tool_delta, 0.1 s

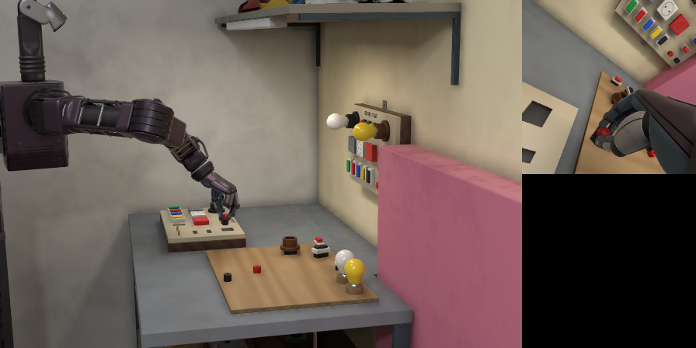R -102 461 1907, 1 100 0, 100 -1 -9, 8, tips 13 29 105, 20 50 105, 5 50 106, -8 36 47, -18 35 42. Base. Camera 564, 0 18 98, 100 2 0

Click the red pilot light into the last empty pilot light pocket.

R555489499500500486492t501512496i500494498m500495498r500499501l500500500 B500500500
